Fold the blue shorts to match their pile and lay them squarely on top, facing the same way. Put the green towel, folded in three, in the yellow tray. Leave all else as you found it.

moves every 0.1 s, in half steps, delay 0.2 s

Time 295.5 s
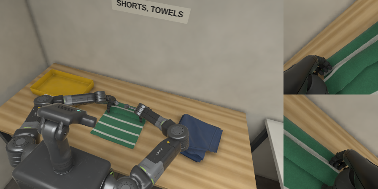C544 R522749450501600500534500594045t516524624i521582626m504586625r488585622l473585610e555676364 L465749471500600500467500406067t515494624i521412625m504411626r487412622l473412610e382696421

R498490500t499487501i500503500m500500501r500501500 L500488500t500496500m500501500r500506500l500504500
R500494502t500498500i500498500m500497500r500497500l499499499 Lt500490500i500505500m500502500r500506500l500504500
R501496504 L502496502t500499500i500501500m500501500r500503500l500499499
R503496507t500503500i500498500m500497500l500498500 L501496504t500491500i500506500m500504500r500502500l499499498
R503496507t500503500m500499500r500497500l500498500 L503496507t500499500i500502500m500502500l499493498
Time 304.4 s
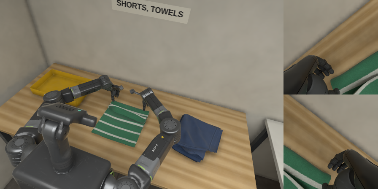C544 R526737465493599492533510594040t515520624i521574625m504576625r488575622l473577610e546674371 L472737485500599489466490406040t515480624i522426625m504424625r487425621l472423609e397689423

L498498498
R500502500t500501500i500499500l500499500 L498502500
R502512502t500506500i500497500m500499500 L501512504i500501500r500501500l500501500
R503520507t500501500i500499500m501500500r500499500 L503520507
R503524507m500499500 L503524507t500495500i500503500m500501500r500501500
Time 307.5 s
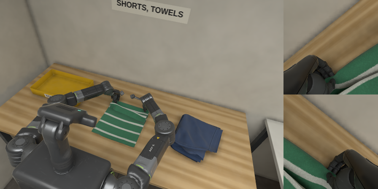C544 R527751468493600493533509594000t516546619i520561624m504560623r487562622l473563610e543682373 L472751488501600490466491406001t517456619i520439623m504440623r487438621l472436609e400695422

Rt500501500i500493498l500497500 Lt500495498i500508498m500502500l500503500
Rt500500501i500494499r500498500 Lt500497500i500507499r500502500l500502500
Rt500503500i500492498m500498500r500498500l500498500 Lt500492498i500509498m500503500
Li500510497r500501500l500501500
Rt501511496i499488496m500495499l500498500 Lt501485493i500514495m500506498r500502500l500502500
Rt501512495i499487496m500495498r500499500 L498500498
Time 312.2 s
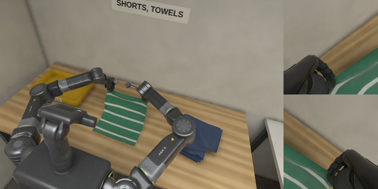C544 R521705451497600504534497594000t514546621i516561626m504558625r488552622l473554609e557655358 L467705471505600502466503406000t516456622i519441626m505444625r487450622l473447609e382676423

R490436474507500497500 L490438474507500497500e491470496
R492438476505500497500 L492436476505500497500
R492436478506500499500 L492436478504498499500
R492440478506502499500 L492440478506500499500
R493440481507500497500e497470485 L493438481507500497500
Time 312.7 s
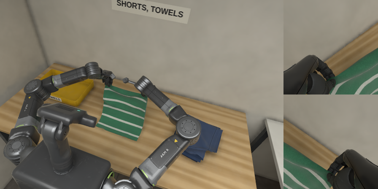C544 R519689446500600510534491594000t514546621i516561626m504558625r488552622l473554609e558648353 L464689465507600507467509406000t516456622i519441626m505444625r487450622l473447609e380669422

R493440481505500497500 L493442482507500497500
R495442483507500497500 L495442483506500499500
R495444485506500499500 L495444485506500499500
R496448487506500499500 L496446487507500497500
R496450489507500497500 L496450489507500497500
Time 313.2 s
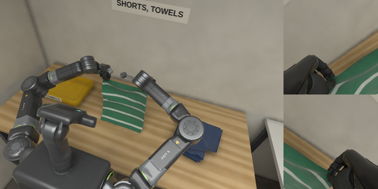C544 R518675442502599515534485593000t514546620i516561626m504558625r488552622l473554609e558642350 L463675461508599512467514407000t516456621i519441626m505444625r487450622l473447609e379664422

R496450489507500497500 L496452489507500497500e499472494
R496452489507500497500 L498452489507498497500e501470494
R496454489507502497500 L498454489507498497500e503478494
R497460491507502497500i503475490 L498460489506500499500
R497458493507500497500 L497460493506500499500
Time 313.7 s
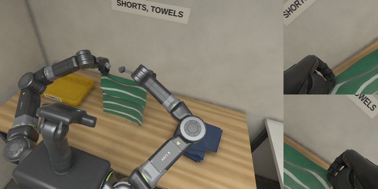C544 R517662439504598521534479592000t514547620i516561626m504558625r488552622l473554609e557637347 L462662459511598518469521407000t516456621i519441626m505444625r487450622l473447609e379656420

R497464493506500499500r500499500e494484491 L497462493506500499500
R497464493506500499500t503528484m501490495l500499500 L497464491507500497500
R499468494505500497500 L497466491507500497500
R499468494505500497500i496475489m501490495 L499468494t504470483
R499472494504500499500m500489495r500499500 L499474496504500499500
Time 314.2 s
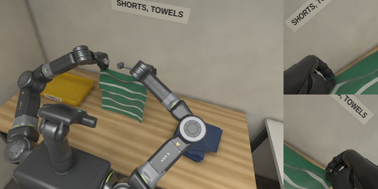C544 R516653439505596526534474591000t518547621i523560626m504556625r488552622l473554609e555634345 L462653458513596523469526409000t516455621i519441626m505444625r487450622l473447609e380653419

R499476496504500499500t502528483m500489495 L499476496504500499500
R499482496l500499501 L498482498504500499500
R498490498502500500500i496474489 L498490498
hold
Rr500499500 Ll500501500
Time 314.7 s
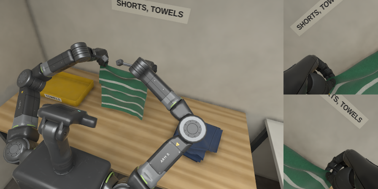C544 R516648438507596529533471590000t518547621i523560626m503555625r488551622l473553609e555632344 L462648458514595527469530410000t516455622i519440626m505444625r487450622l473447609e380651419

Rt503529483m501490495
Rl500499500
Ri498473488
Rm502489495 L498498498
hold
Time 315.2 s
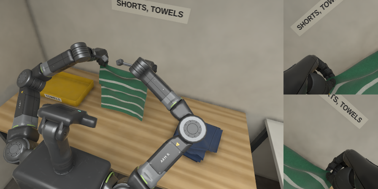C544 R516648438506595529533471590000t517547621i521560627m503555625r488550622l473552610e555632344 L462648458514595527469530410000t516455622i519440626m505444625r487450622l473448609e380651419

hold
hold
hold
hold
hold
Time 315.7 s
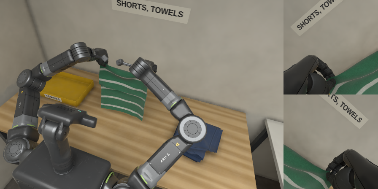C544 R516648438506595529533471590000t517547621i521560627m504555625r488550622l473551610e555632344 L462648458514595527469530410000t516455622i519440626m505444625r487450622l473448609e380651419

hold
hold
hold
hold
hold
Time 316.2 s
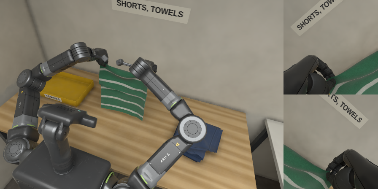C544 R516648438506595529533471590000t517547621i521560627m504555625r488550622l473551610e555632344 L462648458514595527469530410000t516455622i519440626m505444625r487450622l473448609e380651419

hold
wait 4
B500501500
B500505500
B501514500
B501524501
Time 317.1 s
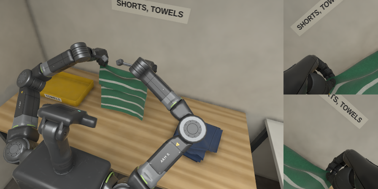C544 R516648438506595529533471590000t517547621i521560627m504555625r488550622l473551610e555632344 L462648458514595527469530410000t516455622i519440626m505444625r487450622l473448609e380651419

B502533501
B502542502
B502549502
Rt503530482 B502556502
B503560502
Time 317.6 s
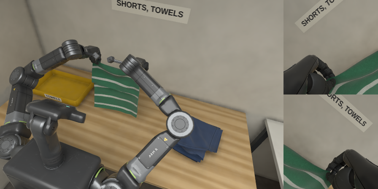C544 R501648445506595529533471590000t517547621i521560627m504555625r488550622l473551610e537632352 L446648464513595527470530409000t516455622i519440626m505444625r487450622l473448609e362651426

B503563502
B503565502
B503567503
B503567503
B502564502
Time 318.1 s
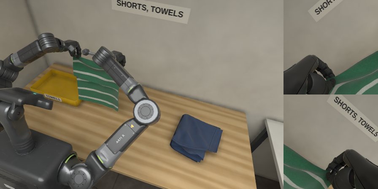C544 R473648456506595529532471590000t517547621i521560627m504555625r488550622l473551610e512632363 L419648475513595527470530409000t516455622i519440626m505444625r487450622l473448609e337651435

B502560502
B502555502
B503549502
B502541501
B502533501
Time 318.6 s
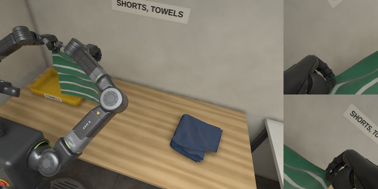C544 R438648470506595529531471590000t517547621i521560627m504555625r488550622l473551610e477632378 L383648488513595527471530409000t516455622i519440626m505444625r487450622l473448609e301651448

B501523501
B501514501
hold
B500501500
R503498496 B500501500
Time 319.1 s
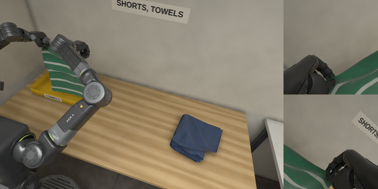C544 R426648475506596529531471590000t517547621i521560627m504555625r488550622l473551610e467632382 L371648494513595527471530409000t516455622i519440626m505444625r487450622l473448609e291651452

B500502500
B500504500
B500505500
B500506500
B500506500
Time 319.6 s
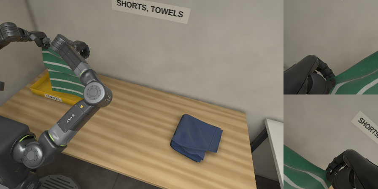C544 R425648475506595529531471590000t517547621i521560627m504555625r488550622l473551610e465632383 L370648494513595527471530409000t516455622i519440626m505444625r487450622l473448609e289651453

B500507500
B500507500
B501508501
B501509501
B501510500
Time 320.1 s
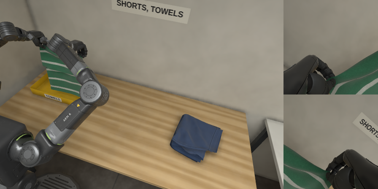C544 R422648476506595529531471590000t517547621i521560627m504555625r488550622l473551610e463632383 L367648495513595527471530409000t516455622i519440626m505444625r487450622l473448609e287651454

B500510500
B500510500
B500511501
B501511500
B501511500
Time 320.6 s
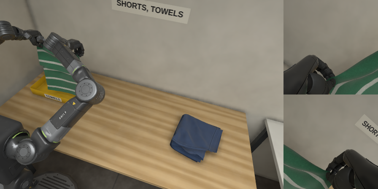C544 R417648479506595529531471590000t517547621i521560627m504555625r488550622l473551610e457632386 L362648497513595527471530409000t516455622i519440626m505444625r487450622l473448609e281651456

B500511500
B500511501
B501511501
B501511501
B500511500
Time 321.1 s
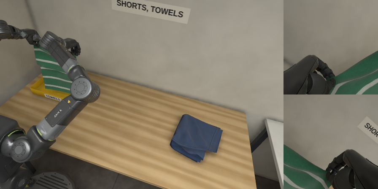C544 R411648481506596529531471590000t517547621i521560627m504555625r488550622l473551610e451632388 L356648499513595527472530409000t516455622i519440626m505444625r487450622l473448609e275651458

B500510500
B501510500
B501509501
B500509500
B500508500
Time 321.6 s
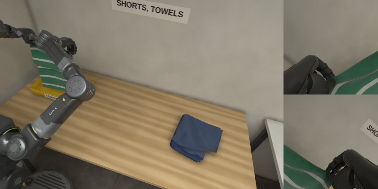C544 R406648483506595529531471590000t517547621i521560627m504555625r488550622l473551610e447632390 L351648501513595527472530409000t516455622i519440626m505444625r487450622l473448609e271651459

B500507500
B500506501
B500506500
B501505500
B501504500
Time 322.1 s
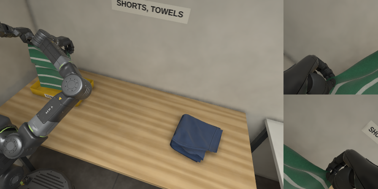C544 R402648484506595529531471591000t517547621i521560627m504555625r488550622l473551610e443632391 L347648502513595527472530409000t516455622i519440626m505444625r487450622l473448609e267651461

B500503500
hold
hold
hold
hold
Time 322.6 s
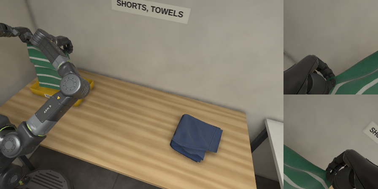C544 R400648485506596529531471591000t517547621i521560627m504555625r488550622l473551610e442632392 L345648503513595527472529409000t516455622i519440626m505444625r487450622l473448609e265651461

hold
hold
hold
hold
hold
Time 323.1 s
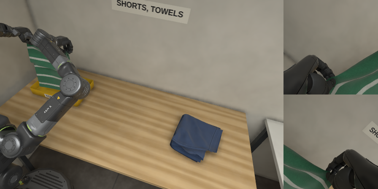C544 R401648485506596529531471591000t517547621i521560627m504555625r488550622l473551610e442632392 L345648503513595527472530409000t516455622i519440626m505444625r487450622l473448609e265651461

hold
hold
hold
hold
hold
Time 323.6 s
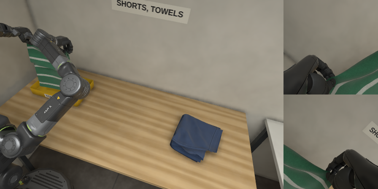C544 R401648485506595529531471591000t517547621i521560627m504555625r488550622l473551610e442632392 L345648503513595527472530409000t516455622i519440626m505444625r487450622l473448609e265651461

hold
hold
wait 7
Le507512505
Le523534516
Le537550521
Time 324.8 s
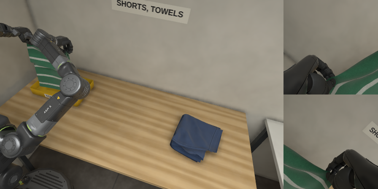C544 R401648485506595529531471591000t517547621i521560627m504555625r488550622l473551610e442632392 L345648503513595527472530409000t516455622i519440626m505444625r487450622l473448609e265651461

Le539550519
Le546548516
Le550544513
Le551546511
Le555546508
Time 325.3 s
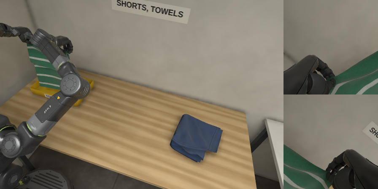C544 R401648485506595529531471591000t517547621i521560627m504555625r488550622l473551610e442632392 L346648503513595527472530409000t516455622i519440626m505444625r487450622l473448609e274662466

Le546534504
hold
Lt504470482
hold
hold
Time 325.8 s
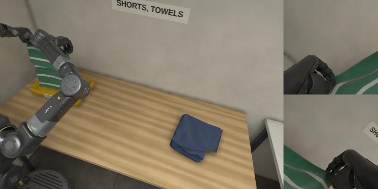C544 R401648485506596529531471591000t517547621i521560627m504555625r488550622l473551610e442632392 L346648503513595527472529409000t516455622i519440626m505444625r487450622l473448609e285671467

hold
hold
hold
hold
hold
hold
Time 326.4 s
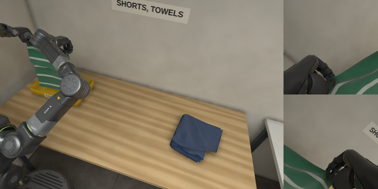C544 R401648485506595529531471591000t517547621i521560627m504555625r488550622l473551610e442632392 L346648503513595527472530409000t516455622i519440626m505444625r487450622l473448609e284671467

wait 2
R494498501 L496498499
R491498503 L491498503e486498499
R487498506 L487498506e476494500
R485498505502500498500 L484496507502500498500e474494499
R481498507 L484498507e474498499
R482496507 L482498507e478494498
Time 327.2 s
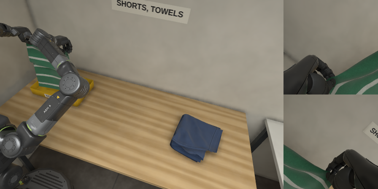C544 R398648486506595529531470590000t517547621i521560627m504555625r488550622l473551610e440632394 L344648504513595527472530409000t516455622i519440626m505444625r487450622l473448609e281670467

R482498507502500500500 L482500507e478494498
R482500507 L482498507502500500500e476494498
R482502507 L484500507
R484500507 L485498505
R486500508 L489500506
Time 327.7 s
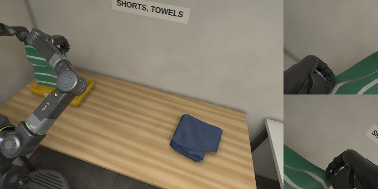C544 R394648489506595531530469590000t517547621i521560627m504555625r488550622l473551610e438631396 L340648507513595528472531409000t516455622i519440626m505444625r487450622l473448609e276669467

R489500504 L491500504
R493500503502500500500 L493500503
R496502501 L494502501
R496506499 L496506499
R498510500 L498510500
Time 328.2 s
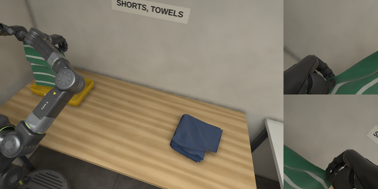C544 R392649491506595531531469590000t517547621i521560627m504555625r488550622l473551610e435631398 L337649509513595528472531409000t516455622i519440626m505444625r487450622l473448609e273670467

R498514500 L498512500
R498516500 L498516500
R498518498498500500500 L498518498
R500520498 L498518498
R500520498 L500518498498502500500
